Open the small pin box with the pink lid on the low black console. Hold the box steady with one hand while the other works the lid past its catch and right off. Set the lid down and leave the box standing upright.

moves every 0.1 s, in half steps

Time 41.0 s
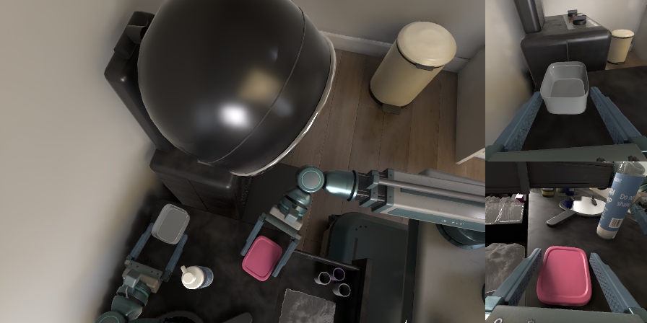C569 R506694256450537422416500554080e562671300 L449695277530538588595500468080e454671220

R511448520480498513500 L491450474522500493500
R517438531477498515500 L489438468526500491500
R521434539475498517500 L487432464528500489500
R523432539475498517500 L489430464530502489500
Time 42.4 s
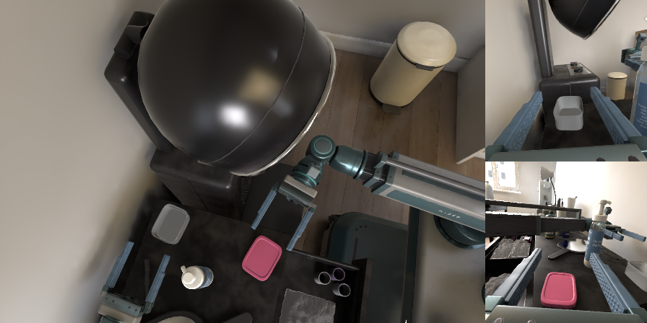C569 R512672269447502415415500553080e568671313 L444673265533502594595500467080e448671205

hold
hold
hold
hold
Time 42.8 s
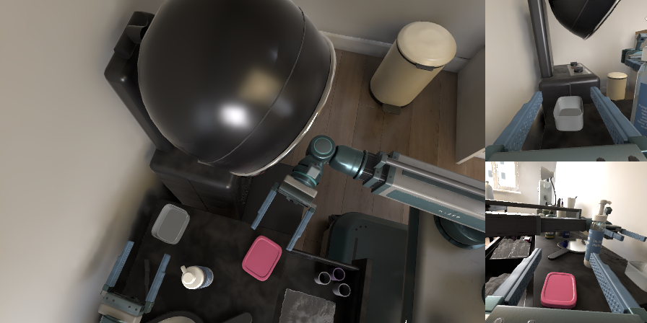C569 R512672269447502415415500553080e568671313 L444672265533502594595500467080e448671205

hold
hold
hold
hold
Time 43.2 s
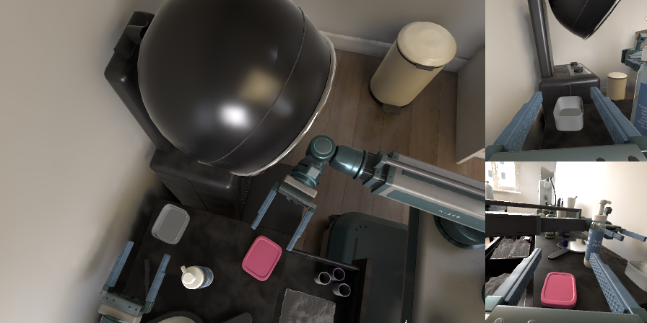C569 R512672269447502415415500553080e568671313 L444672265533502594595500467080e448671205

done
